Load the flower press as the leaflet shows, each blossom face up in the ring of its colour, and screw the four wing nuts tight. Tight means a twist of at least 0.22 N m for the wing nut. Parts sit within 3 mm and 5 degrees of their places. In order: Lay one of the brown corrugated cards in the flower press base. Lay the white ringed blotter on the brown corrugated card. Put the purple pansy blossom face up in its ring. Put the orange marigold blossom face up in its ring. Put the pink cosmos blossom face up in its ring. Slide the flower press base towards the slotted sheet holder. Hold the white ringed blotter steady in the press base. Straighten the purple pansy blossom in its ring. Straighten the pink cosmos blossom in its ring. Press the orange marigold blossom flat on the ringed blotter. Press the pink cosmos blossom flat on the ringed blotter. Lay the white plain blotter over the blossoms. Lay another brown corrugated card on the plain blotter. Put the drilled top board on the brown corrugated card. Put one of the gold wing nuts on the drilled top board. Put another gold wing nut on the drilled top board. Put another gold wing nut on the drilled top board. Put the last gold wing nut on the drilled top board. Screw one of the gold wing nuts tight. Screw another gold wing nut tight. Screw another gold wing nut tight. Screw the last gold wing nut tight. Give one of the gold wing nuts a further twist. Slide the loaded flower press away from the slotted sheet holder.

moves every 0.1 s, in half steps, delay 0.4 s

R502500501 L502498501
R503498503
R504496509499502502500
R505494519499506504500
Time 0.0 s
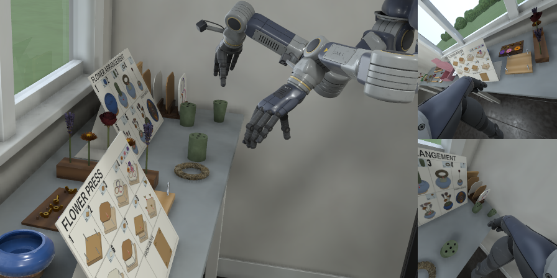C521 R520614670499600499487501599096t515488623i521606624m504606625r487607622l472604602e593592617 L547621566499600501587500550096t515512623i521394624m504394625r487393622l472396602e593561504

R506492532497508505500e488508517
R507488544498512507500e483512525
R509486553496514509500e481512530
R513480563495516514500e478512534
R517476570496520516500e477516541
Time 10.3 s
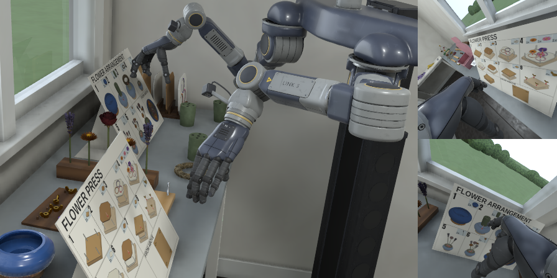C521 R465621680495599484405500532096t515488623i523606624m505606625r488551603l476560605e547622706 L513630513499600501558500581096t515512623i521394624m504394625r487393622l472396602e580570475

R503496505t500510501i500487501m500490500r500501495
R504494511t500513501i500485501m500488500
R506492523t500514501i500489500m500488500
R508492536i500490500m500488500
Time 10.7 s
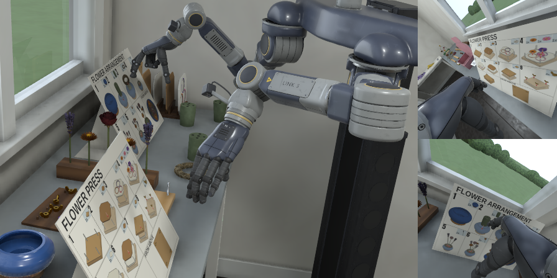C521 R465621680495599484405500532096t515488623i523605624m506606625r490539571l478539561e547622706 L513630513499600501558500581096t515512623i521394624m504394625r487393622l472396602e580570475

R509492550i500489500m500488500
R509492561t500503498i500489500m500488500
R510496565502500500500t500510500i500489500m500488500e507508495
R510500567506498499500t500512500i500488500m500488500e500516490
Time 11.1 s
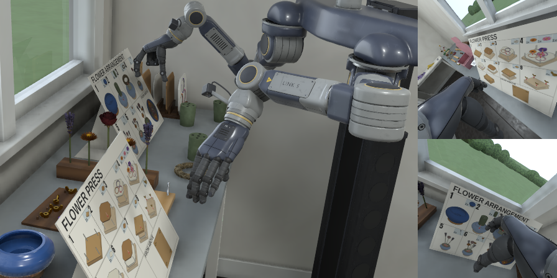C521 R466620684495599484405500532074t515503627i523590626m506593625r490540566l479539560e548622706 L513630513499600501558500581096t515512623i521394624m504394625r487393622l472396602e580570475

R508504567511498498500t500511500i500488500m500488500e494514489
R508506565513496496500t500510500i500494500m500495500e496510491
R510510565517496495500t500510500i500496500m500495500e494510491
R510510565519496495500m500499500e495508493
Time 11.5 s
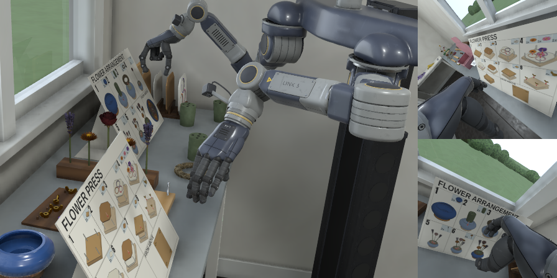C521 R467619697495599485405500532051t515510625i523575626m506577625r490540566l479539560e551622706 L513630513499600501559500581096t515512623i521394624m504394625r487393622l472396602e580570475

R509512563521496496500t501510498i499492498m500492498r500500498l500500499e493508493
R509512563523494496500t500504500i500499500m500498500r500500499l500501500e493508493
R509514563523494494500t500510498i500496499m500495499l500500499e490512488
R509514563521496496500t499498501i501504501m500502501l500500501e484514485
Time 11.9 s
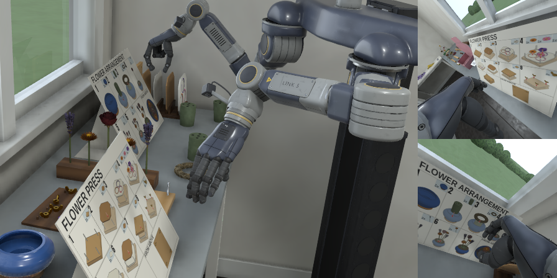C521 R469621712498600495404500529029t515523625i523566626m506568625r490540566l479539560e550625704 L513630513499600501558500581096t515512623i521394624m504394625r487393622l472396602e580570475

R509516561521494496500t499498500r500500501e483518481
R509516561521494496500e489514484
R509518561521496496500t500499500i500501500e492512486
R511520561523496494500e494512487
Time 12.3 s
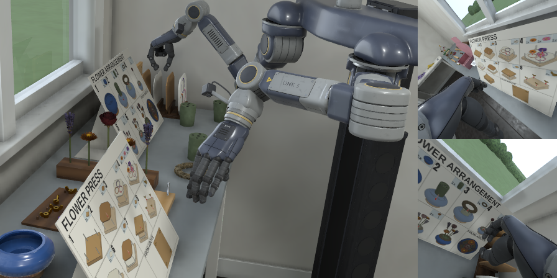C521 R470624727502599511403499524016t516532623i523562625m506563625r490540565l479539559e548627702 L513630513499600501558500581096t515512623i521394624m504394625r487393622l472396602e580570475

R509522561523494494500e492514486
R510522559521494496500e494514487
R510522557519496495500e502510490
R511522553519496495500e503508492
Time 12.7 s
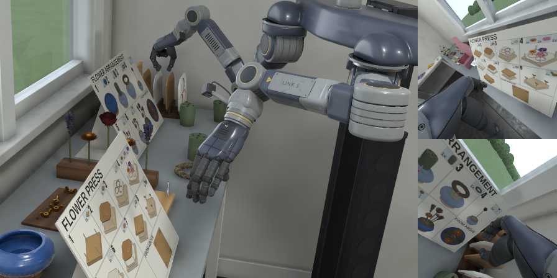C521 R472629741505596526402499521022t515528624i524565626m506565625r490540566l479539560e546630699 L513630513499600501558500581096t515512623i521394624m504394625r487393622l472396602e580570475

R510520543517496497500e498512487
R508516532514496499500e496510487
R504508521
R504506511506498499500
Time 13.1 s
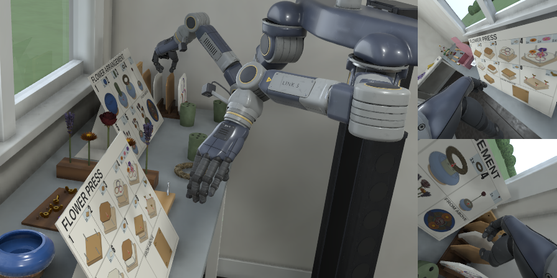C521 R473633754507591541401500517022t515528624i524565626m506565625r490540566l479539560e545632697 L513630513499600501558500581096t515512623i521394624m504394625r487393622l472396602e580570475

R503502505
hold
hold
hold
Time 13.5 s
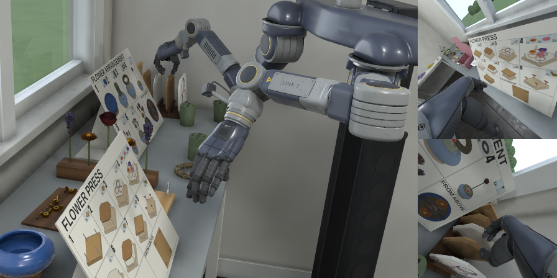C521 R474637761507587548401500514022t515528624i524565626m506565625r490540566l479539560e545634695 L513630513499600501558500581096t515512623i521394624m504394625r487393622l472396602e580570475

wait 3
R502498498
hold
hold
R505502505498500500500
R508508512498500502500
R509516518498500502500
R510522522496500501500
R509524520
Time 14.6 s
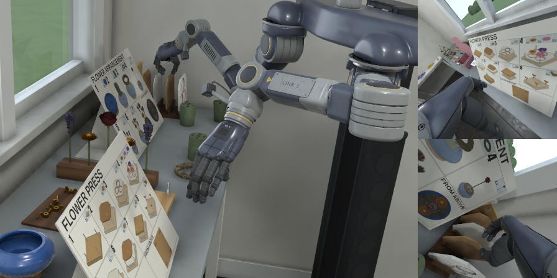C521 R474637761507587550401500514022t515528624i524565626m506565625r490540566l479539560e545634694 L513630513499600501558500581096t515512623i521394624m504394625r487393622l472396602e580570475

R507524516
R506520509
R505512507
R504506503
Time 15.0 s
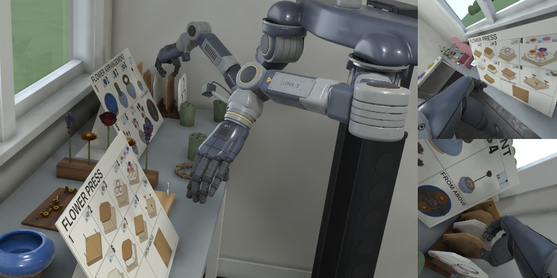C521 R476641765507588547401500514022t515528624i524565626m506565625r490540566l479539560e546634695 L513630513499600501558500581096t515512623i521394624m504394625r487393622l472396602e580570475

hold
hold
hold
Rt500504500i500495500m500495500
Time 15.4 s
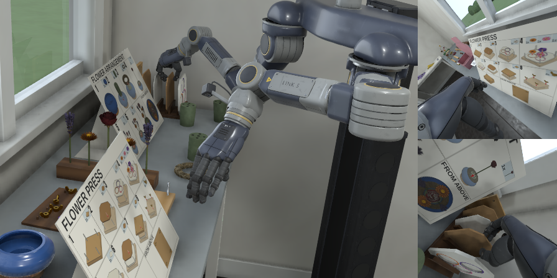C521 R476645768507588547401500514022t515528624i524565626m506565625r490540566l479539560e546634694 L513630513499600501558500581096t515512623i521394624m504394625r487393622l472396602e580570475

hold
Rt500504500i500494500m500495500
Rt500503501i500494500m500495500
Rt500503500i500494500m500495500
Rt500504500i500494500m500495500
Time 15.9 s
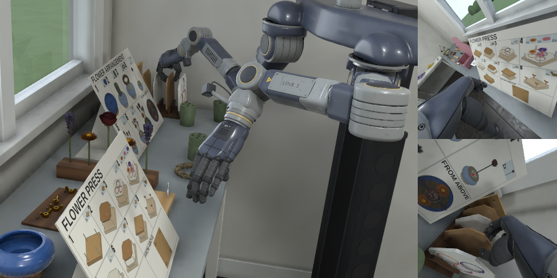C521 R476646768507588547401500514018t515530624i524563626m506563626r490540566l479539560e546634694 L513630513499600501558500581096t515512623i521394624m504394625r487393622l472396602e580570475

Rt500506500i500494500m500495500
Rm500495500
Rt500503500m500496500
Rt500504498i499496498m500498498r500500499l500500499
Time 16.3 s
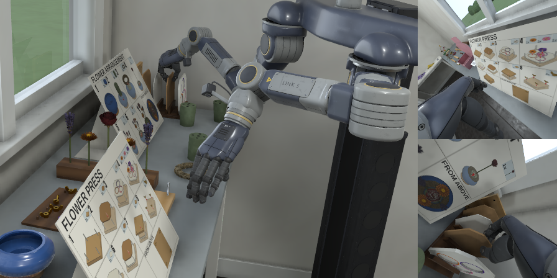C521 R476646768507588547401500514007t515534624i524556626m506557626r490540566l479539560e546634694 L513630513499600501558500581096t515512623i521394624m504394625r487393622l472396602e580570475

Rt501509496i498495497m500497497r500500497l500500497
Rt501513495i498494497m500496497l501500497
Rr500500497
R502496498r500500497l501501498
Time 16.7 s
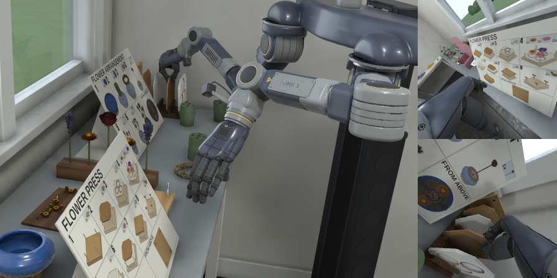C521 R476645768507588547401500514001t515536625i524552626m506553626r490540566l479539560e546634694 L513630513499600501558500581096t515512623i521394624m504394625r487393622l472396602e580570475

R502488498t501511497l501500498
R500478500500500498500r500500497l500500498
R500466500499500496500r500500497l500500498
R500452498499500494500
R501438496503494494500r500501497l500501498
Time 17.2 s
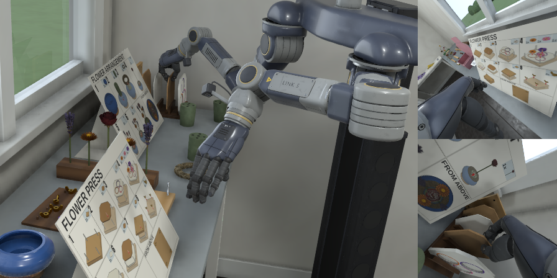C521 R476646768507588547401500514000t515538624i524552625m507553625r490540562l479540556e546634694 L513630513499600501558500581096t515512623i521394624m504394625r487393622l472396602e580570475

R502430490505484497500
R506424481506474499500
R505422472508468501500t502511496r500501499l500501498e495482515
R504424466510464502500e488486510
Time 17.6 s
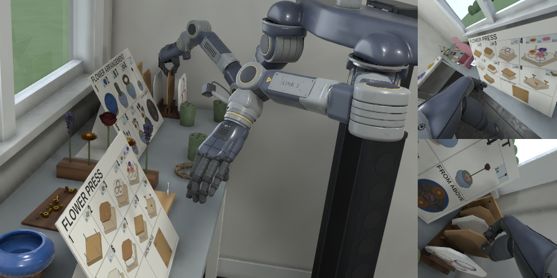C521 R476639768509588547401503514000t515538624i524552625m507553625r490540559l479540554e545631697 L513630513499600501558500581096t515512623i521394624m504394625r487393622l472396602e580570475

R501428460512464502500
R500432453511464504500r499501499
R502434447511464504500
R502450458509472504500
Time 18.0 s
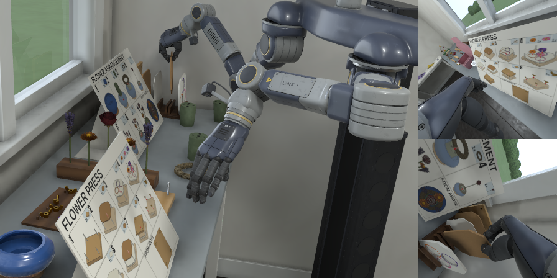C521 R476623764501585552400504496000t515538624i524552625m507553625r490541557l478541552e543626702 L513630513499600501558500581096t515512623i521394624m504394625r487393622l472396602e580570475

R502474478
R501494494500496500500
R502500500
hold
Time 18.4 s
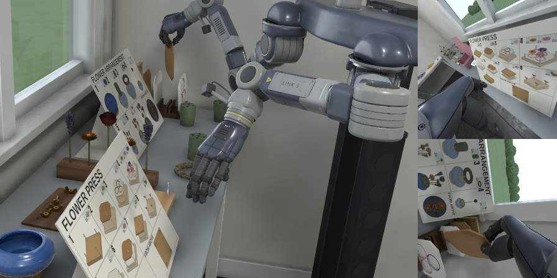C521 R475608755484580558405503470000t515538624i524552625m507553625r490542556l478542551e542623704 L513630513499600501558500581096t515512623i521394624m504394625r487393622l472396602e580570475

hold
hold
R501474472506486503500
R498452443511472506500
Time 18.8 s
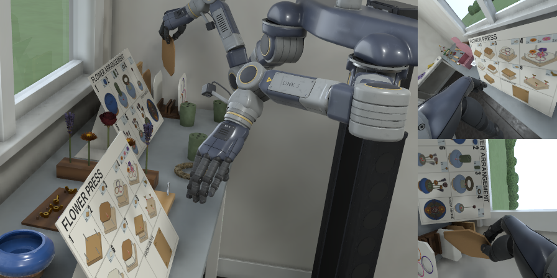C521 R475605752480579558407503463000t515538624i524552625m507553625r490542556l478542551e542622704 L513630513499600501558500581096t515512623i521394624m504394625r487393622l472396602e580570475

R497446428513466506500
R495450426515464505500
R496452424515466505500
R496456422515466507500
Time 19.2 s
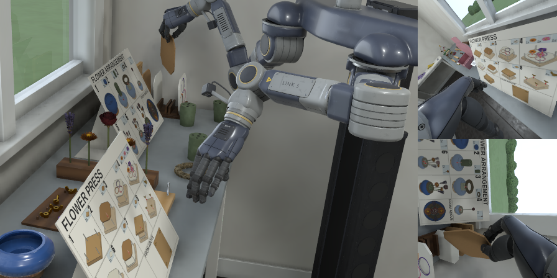C521 R474601748475577559410503457000t515538624i524552625m507553625r490542556l478542551e542622704 L513630514499600500558500581096t515512623i521394624m504394625r487393622l472396602e580570475

R494460420517466507500
R495464418517466507500e492494501
R495468416517466507500
R496472414519468508500
